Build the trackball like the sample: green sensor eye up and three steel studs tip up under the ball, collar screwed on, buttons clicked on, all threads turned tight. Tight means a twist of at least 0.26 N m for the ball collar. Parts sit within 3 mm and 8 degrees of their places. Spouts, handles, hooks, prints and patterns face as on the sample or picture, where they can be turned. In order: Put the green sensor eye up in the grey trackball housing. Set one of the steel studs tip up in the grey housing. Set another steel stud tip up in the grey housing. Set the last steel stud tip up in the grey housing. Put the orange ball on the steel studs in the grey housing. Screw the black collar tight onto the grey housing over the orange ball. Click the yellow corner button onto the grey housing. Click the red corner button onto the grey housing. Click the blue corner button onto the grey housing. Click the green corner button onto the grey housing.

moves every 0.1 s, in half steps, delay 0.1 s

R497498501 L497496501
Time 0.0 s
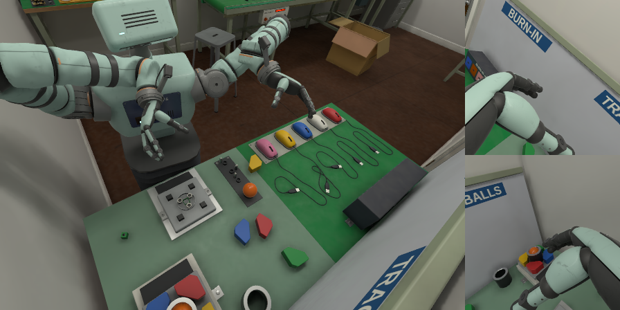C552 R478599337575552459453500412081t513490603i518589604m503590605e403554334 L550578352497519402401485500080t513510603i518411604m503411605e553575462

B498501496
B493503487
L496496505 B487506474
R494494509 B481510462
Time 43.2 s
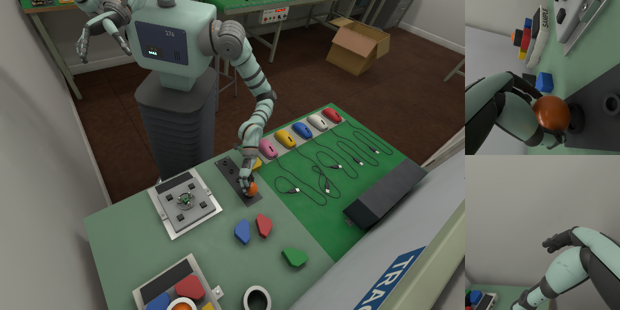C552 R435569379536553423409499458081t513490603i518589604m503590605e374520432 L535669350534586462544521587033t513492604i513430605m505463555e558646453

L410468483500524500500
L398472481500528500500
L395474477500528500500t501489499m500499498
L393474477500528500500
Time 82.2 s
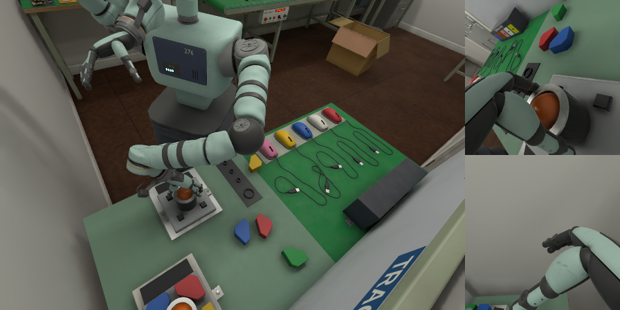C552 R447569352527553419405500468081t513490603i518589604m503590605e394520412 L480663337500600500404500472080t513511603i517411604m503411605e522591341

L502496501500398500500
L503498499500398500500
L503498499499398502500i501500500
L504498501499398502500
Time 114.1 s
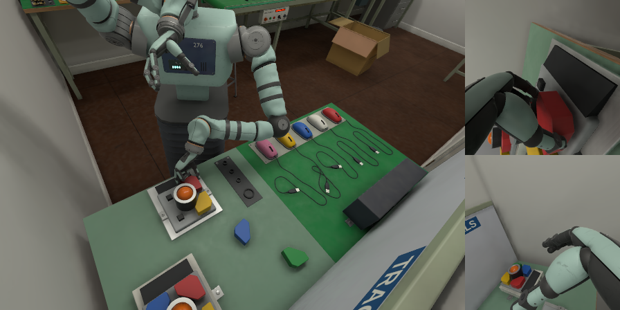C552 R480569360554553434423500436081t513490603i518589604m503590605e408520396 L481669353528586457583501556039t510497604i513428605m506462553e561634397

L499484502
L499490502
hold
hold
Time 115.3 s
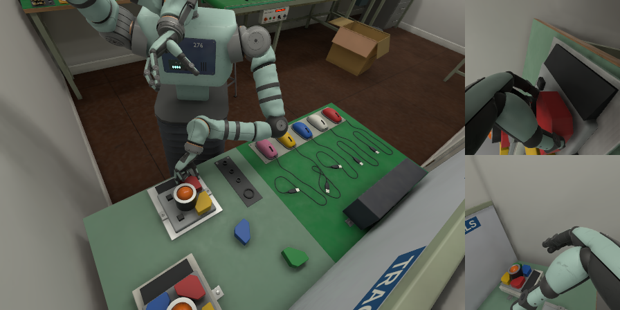C552 R480569360554553434423500436081t513490603i518589604m503590605e408520396 L481671353528586458580503560038t508496604i513429605m506462553e559636399

L499522502
L502524501t507470497
L503524499
L503520497
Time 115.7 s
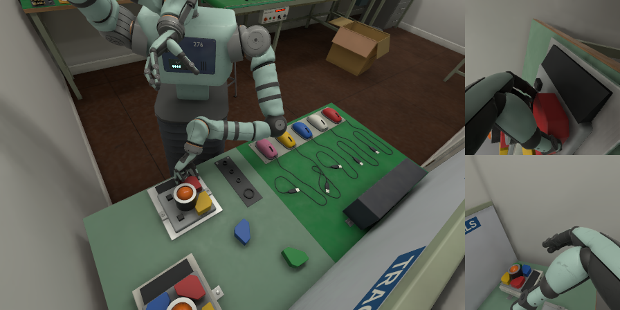C552 R480569360554552434423499436081t513490603i518589604m503590605e408520396 L480672354528586457580504560038t504496604i511429605m506462553e559637399

L503506497
L503494497e505492493
L503494497e505492493
Le501496498
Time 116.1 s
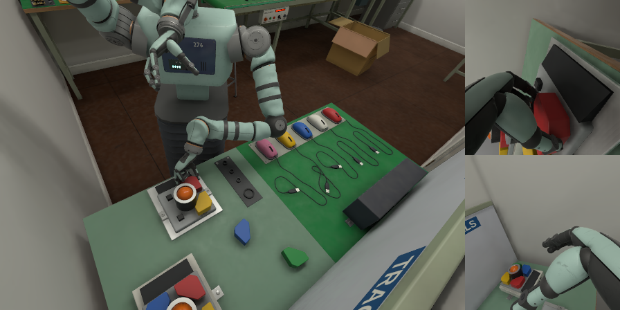C552 R480569360554553434423500436081t513490603i518589604m503590605e408521396 L480672354528586457580503560038t507497604i513429605m506462553e559636398

hold
hold
L499496502t504473497i502525496
L500492500t503478498i501521497
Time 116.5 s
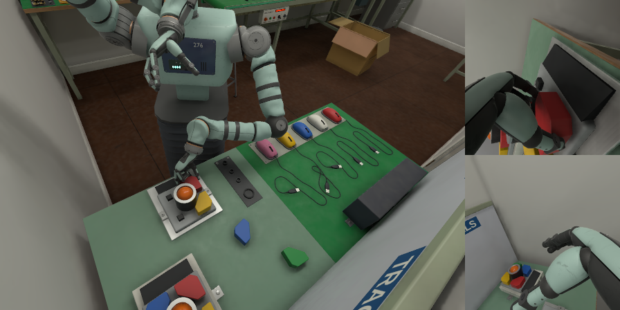C552 R480569360554553434423499436081t513490603i518589604m503590605e408520396 L481671354528586458580503560038t508497604i513429605m506462553e560636399

Lt503481499i501518498
Lt501483499i500516498
Lt501484500i500514499
Lt500486500i500513499
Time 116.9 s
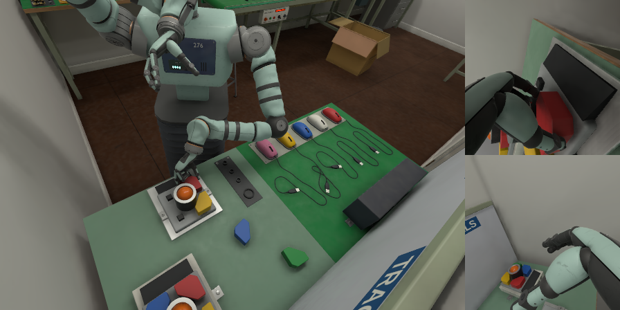C552 R480569360554553434423500436081t513490603i518589604m503590605e408520396 L481671353528586458580503559039t509497604i514429605m506462553e560636398

L499496502500498500500t500490500i500509500
Lt500496500i500503500
L499498502t500501500i500499500
L499498502500498500500t500501500i500499500
Lt500501500i500498500
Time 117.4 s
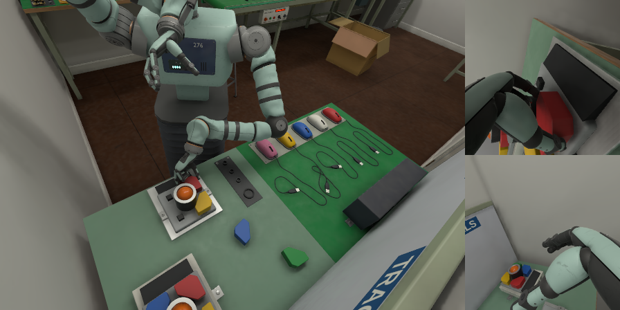C552 R480569360554553434423500436081t513490603i518589604m503590605e408520396 L481671353528586458580503560041t509499604i514427605m506462553e559636399

L499498502500498500500t500502500i500498500
L499496502t501505500i500493500m500500501
L499480504t502509499i499488499m500501505
L500460504t503509499i499488499
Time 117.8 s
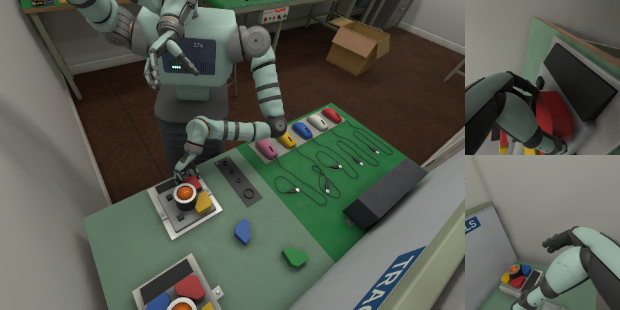C552 R480569360554553434423500436081t513490603i518589604m503590605e408520396 L481671353529586459579503561048t509503604i514422606m506462553e559636398

L502440501t503505500m500500505
L505426498m500500505e500476478
L524426484500498500500e513466477
L544438466500496500500m500500503
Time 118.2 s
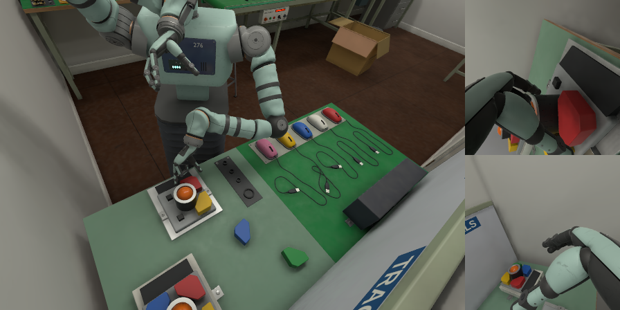C552 R480569360554553434423500436081t513490603i518589604m503590605e408520396 L482657353529586459579503561059t512510603i513412604m506463560e560631395

L562472452501494498500
L574504444501492498500
L578520441500492500500
L578526441500492500500
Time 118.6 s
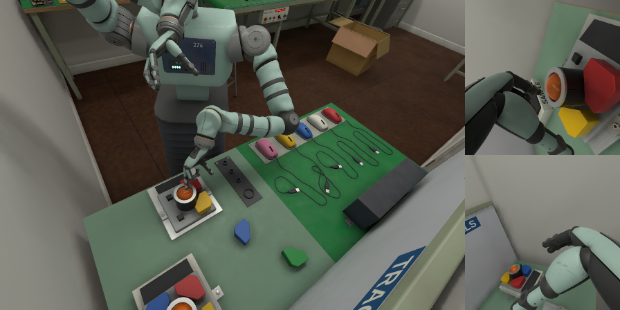C552 R480569359554553434423500436081t513490603i518589604m503590605e408520396 L496654341531586461576502565059t512509604i513412604m506463562e571625396

L577528442501492498500
L575526442503492499500
L575526442503492499500
L575526442500492500500
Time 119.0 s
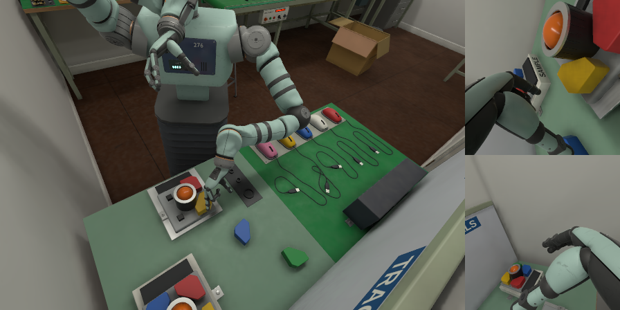C552 R480569360554553434423499436081t513490603i518589604m503590605e408520396 L513660328534587464572501570059t512509604i513412604m506463562e578622399

L571524446500494500500
L562524454501494498500
L540524469
L519524486
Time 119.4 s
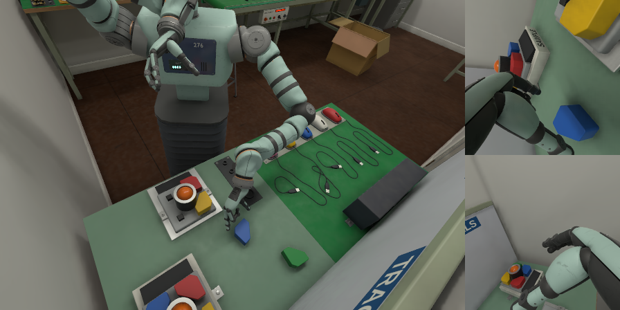C552 R480569360554553434423499436081t513490603i518589604m503590605e408520396 L528667316536587467568500573059t512509604i513412604m506463562e580620399

L505514498
hold
hold
hold
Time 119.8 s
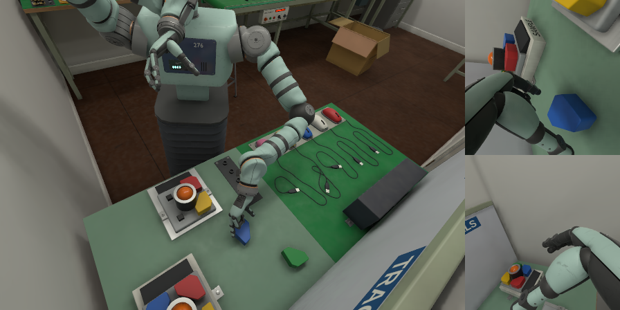C552 R480569360554553434423499436081t513490603i518589604m503590605e408520396 L530670315536587467568500573059t512509604i513412604m506463562e579621399

hold
hold
L497496501
hold
L497496503
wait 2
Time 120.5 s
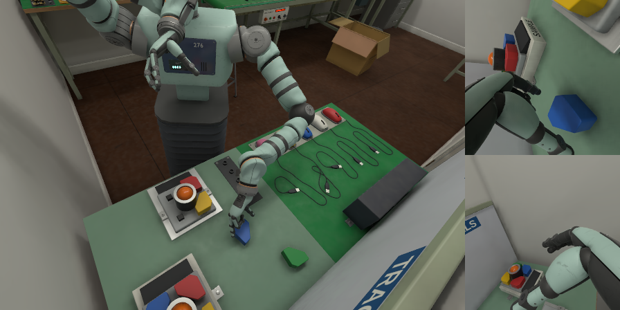C552 R480569360554553434423499436081t513490603i518589604m503590605e408520396 L530670315536587467568500573059t512509604i513412604m506463562e579621399

hold
L499508502t500492501i500505501
L500520500499498502500
L498524499i500505500
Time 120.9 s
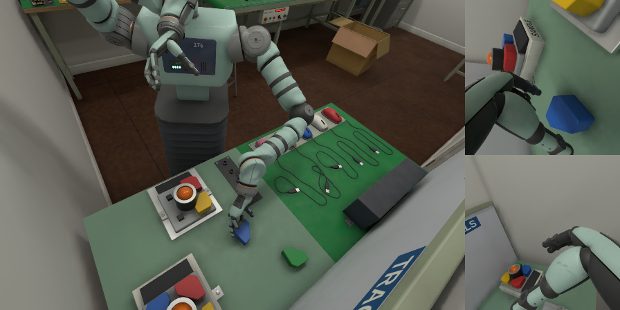C552 R480569360554553434423499436081t513490603i518589604m503590605e408520396 L530672315536587467568500573051t513503605i513416605m506463562e579622400

L499524502t500496500i500505500
L499520502t500496500i500505500
L499516502t500496500i500506500
L497508503t500496500i500506500
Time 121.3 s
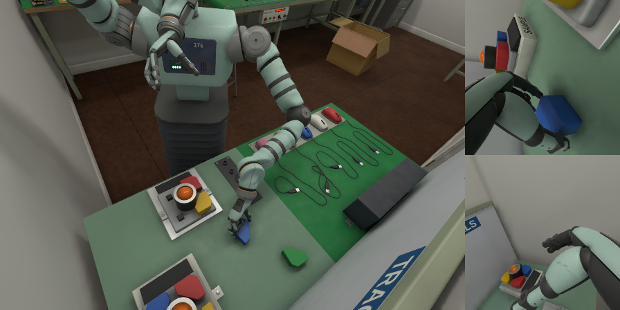C552 R480569360554553434423499436081t513490603i518589604m503590605e408520396 L530677315536587467568500573043t513498605i513423605m506463562e577625400

Lt500496500i500506500
Lt500499500i500506500
Lt500497500
Lt500492500i500509500m500500498
Lt501486500i501512500m500500497
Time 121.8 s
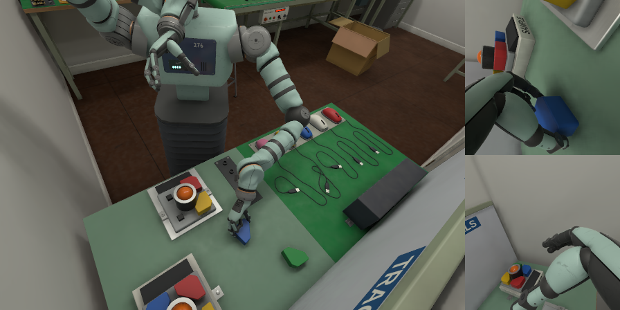C552 R480569360554553434423499436081t513490603i518589604m503590605e408520396 L530678315536587467568500573039t512497604i513427605m506463560e577625400

hold
Lt501486500i501513500m500500497
L499496502
Lm500500497
L499494502
L499482502
L497464503m500500498
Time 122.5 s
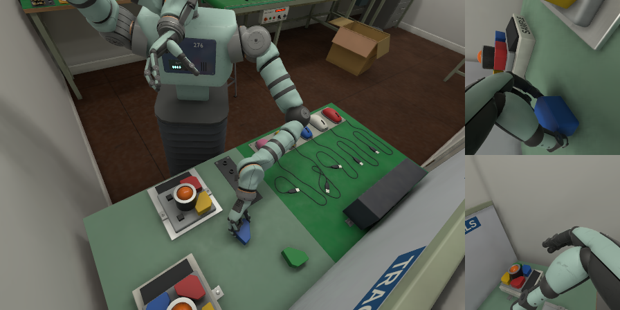C552 R480569360554553434423499436081t513490603i518589604m503590605e408520396 L530677315536587467568500574038t513496605i513428606m506463556e577624400

L489442506500502500500e512470487
L477426510
L448434522500504500500m500499498
L422448533500508500500
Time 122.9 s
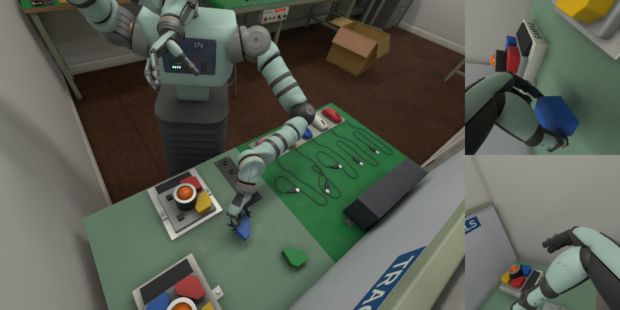C552 R480569360554553434423499436081t513490603i518589604m503590605e408520396 L526665316535587466569501573038t513496605i513428606m506463554e579619398

L407456538500508500500
L404462541500508500500
L404466541500510500500
L405466539500510500500
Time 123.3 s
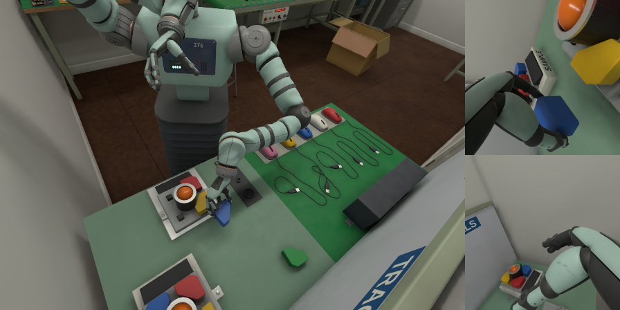C552 R480569360554553434423499436081t513490603i518589604m503590605e408520396 L506656324533587464573501568039t513496605i513428606m506462553e571621392

L405466539500508500500
L404464541500508500500
L406466542500510500500
L408474541500510500500
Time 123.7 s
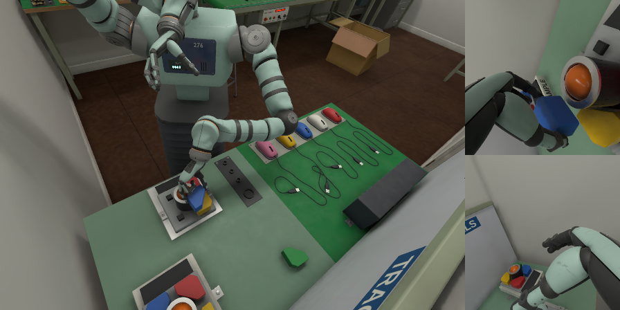C552 R480569360554553434423499436081t513490603i518589604m503590605e408520396 L485649333530587462578501563039t513496605i513428606m506462553e557622386

L412492536500508500500e435500480
L422512533502508501500
L444536527
L465554516500504500500
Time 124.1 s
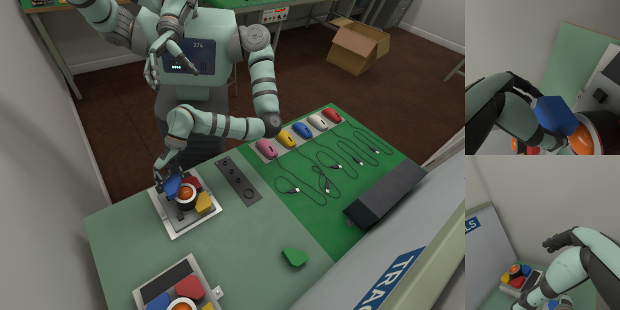C552 R480569360554553434423500436081t513490603i518589604m503590605e408520396 L467650340528587460581500558039t513496605i513428606m506462553e544624384

L483560510
L493558506
L499548504
L499536502
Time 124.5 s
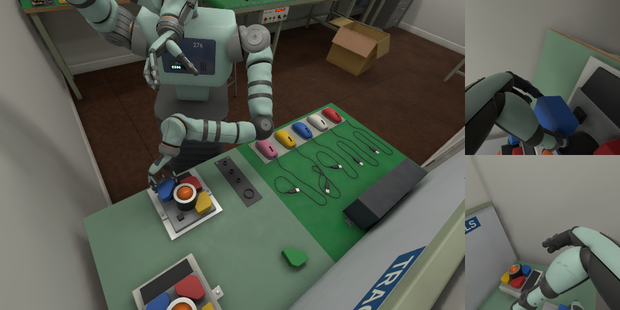C552 R480569360554553434423500436081t513490603i518589604m503590605e408520396 L463663342528587460582500557039t513496605i513428606m506462553e542629387

L501520503
L501504503
hold
hold
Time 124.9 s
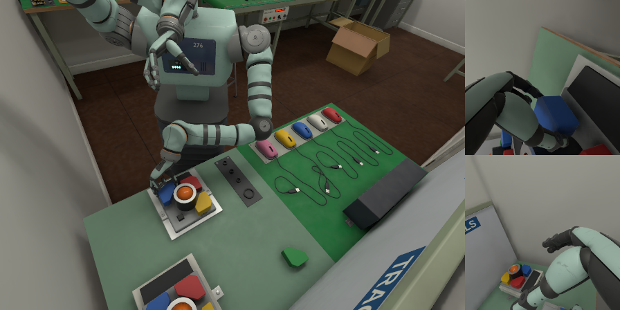C552 R480569360554553434423500436081t513490603i518589604m503590605e408520396 L463667342528587460582500557039t513496605i513428606m506462553e542630388

hold
hold
L502496501
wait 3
L503498503497502501500t501478498i501521497
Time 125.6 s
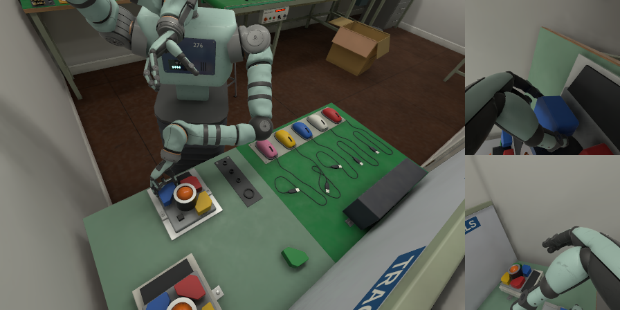C552 R480569360554553434423500436081t513490603i518589604m503590605e408520396 L463667342528587460582500557039t513496605i513428606m506462553e542630388

L507500503t501471496i502528495
L506506502t501470496
L504512501
L501514503i503528495
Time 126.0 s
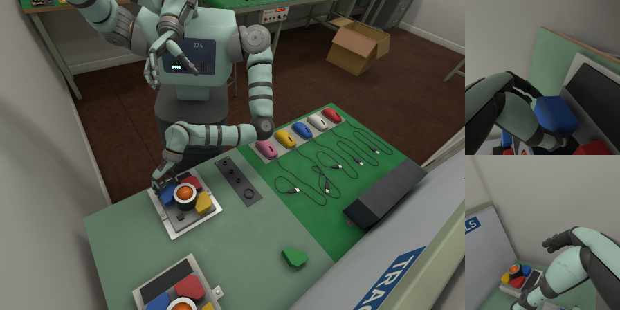C552 R480569360554553434423500436081t513490603i518589604m503590605e408520396 L464669342527587459583501556038t512496605i513428605m506462553e544630389

L499512502
L499514502
L501516503
L501520503
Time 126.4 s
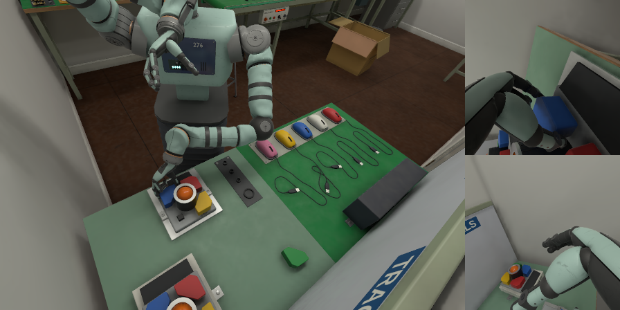C552 R480569360554553434423499436081t513490603i518589604m503590605e408520396 L464671342527587458583502556038t509495604i513428605m506462553e543631390

L502524501t506471496e502500501
L503524499t506472496i503529495
L503518497
L503506497
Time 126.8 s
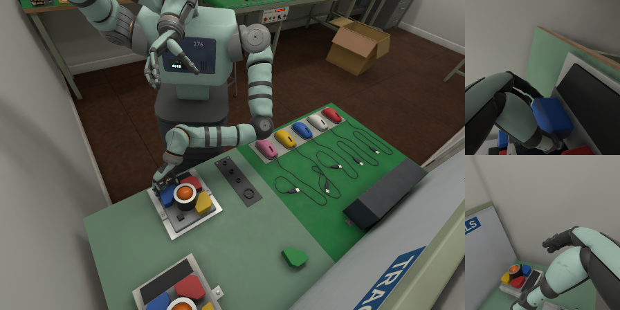C552 R480569360554553434423499436081t513490603i518589604m503590605e408520396 L464672343527587458583502556038t506495604i511428605m506462553e543631389

L503494497
L503494497
hold
Lt503471496
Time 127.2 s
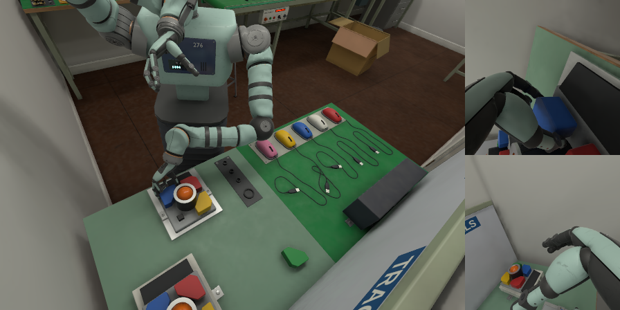C552 R480569359554553434423500436081t513490603i518589604m503590605e408520396 L464671342527587459583501556038t511496604i512428605m506462553e544631389

hold
L501498503t501474497i502526496
L501496503t501479498i502522497
L502494501t501482499i502518498
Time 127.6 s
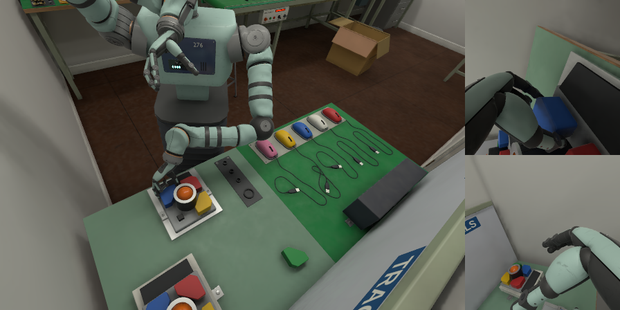C552 R480569360554553434423500436081t513490603i518589604m503590605e408520396 L464671342527587459583501556038t510496604i512428605m506462553e544631389

Lt501484500i502516499
L501494503t500486500i501515499
Lt499487500i500513499
hold
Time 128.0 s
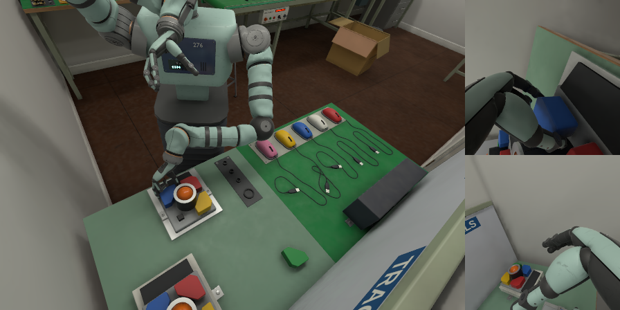C552 R480569360554553434423500436081t513490603i518589604m503590605e408520396 L464670342527587459583501556039t510496605i513428605m506462553e544630389

hold
L501490503
L501482503
L501480503i501514499
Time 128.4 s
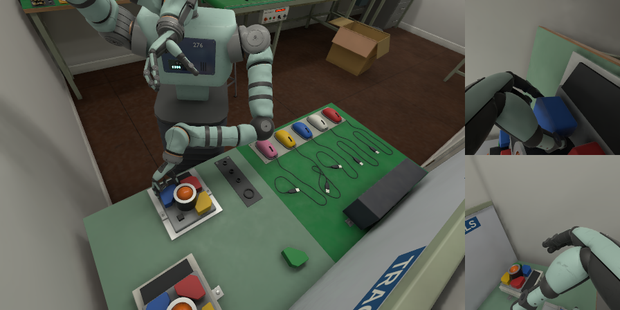C552 R480569360554553434423500436081t513490603i518589604m503590605e408520396 L464669342527587459583501556039t509496604i513428605m506462553e544630389

L501482503
L499488502
hold
hold
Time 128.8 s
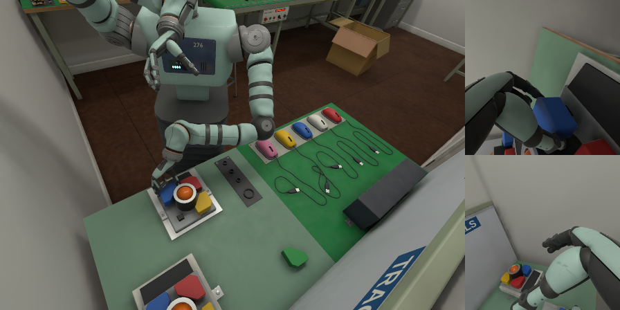C552 R480569360554553434423500436081t513490603i518589604m503590605e408520396 L464667342527587459583501556039t509497604i513428605m506462553e544629388

hold
L499500502503498503500t502478498i502521497
L499504502504494506500t503468495i503530494
L499510502i503531494
L499514502501498503500t503468495
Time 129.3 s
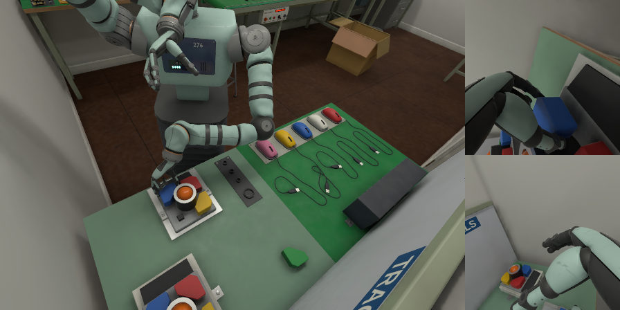C552 R480569360554553434423500436081t513490603i518589604m503590605e408520396 L464668342526588461581502558038t509496604i514428605m506462553e544630389

L500512504
L501512503i501531493
L500518500
L500522500
